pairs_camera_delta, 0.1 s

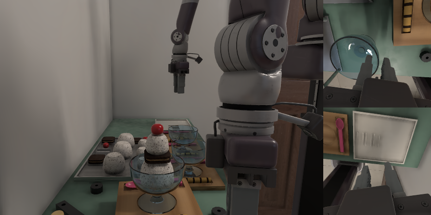R 77 -76 1009, 0 98 18, -34 -17 93, 30. L 99 151 292, -3 100 9, 15 -8 98, 21. Base. Camera 272, 1 -98 -18

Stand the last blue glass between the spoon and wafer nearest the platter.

R: position x=+0 y=+0 z=+0 | L: position x=+0 y=+0 z=+0 grip=-21 | base forward=+0 left=+0 turn_left=+0.0
